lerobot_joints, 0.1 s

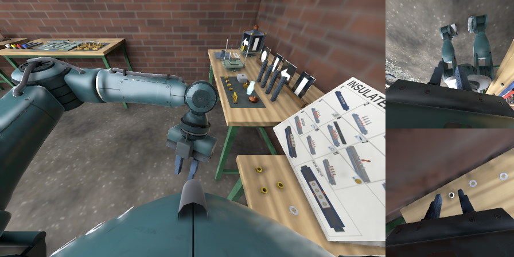R joints 74 101 -85 58 -104 71 -112, 188 -841 89, -11 -41 -91, -96 27 0, 40. L joints 95 14 -93 110 116 -96 69, 268 22 121, -37 19 -91, -45 -89 0, 29. Torso joints 377. Base. Head 0 46. Camera 110 0 456, 70 0 -72, 0 -100 0
{"right_j1.pos": 73.7, "right_j2.pos": 101.4, "right_j3.pos": -85.3, "right_j4.pos": 58.2, "right_j5.pos": -104.4, "right_j6.pos": 71.4, "right_j7.pos": -112.4, "right_grip.pos": 36, "left_j1.pos": 94.7, "left_j2.pos": 13.7, "left_j3.pos": -92.9, "left_j4.pos": 109.8, "left_j5.pos": 116.5, "left_j6.pos": -95.6, "left_j7.pos": 69.4, "left_grip.pos": 27, "t1.pos": 377.1, "forward.pos": 0.0, "left.pos": 0.0, "turn_left.pos": 0.0, "pan.pos": 0.1, "tilt.pos": 45.9}

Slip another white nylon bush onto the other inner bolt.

{"right_j1.pos": 72.3, "right_j2.pos": 100.6, "right_j3.pos": -88.6, "right_j4.pos": 57.7, "right_j5.pos": -102.1, "right_j6.pos": 67.7, "right_j7.pos": -111.2, "right_grip.pos": 36, "left_j1.pos": 94.7, "left_j2.pos": 13.7, "left_j3.pos": -92.9, "left_j4.pos": 109.8, "left_j5.pos": 116.5, "left_j6.pos": -95.6, "left_j7.pos": 69.4, "left_grip.pos": 27, "t1.pos": 377.2, "forward.pos": 0.0, "left.pos": 0.0, "turn_left.pos": 0.0, "pan.pos": 0.2, "tilt.pos": 45.9}
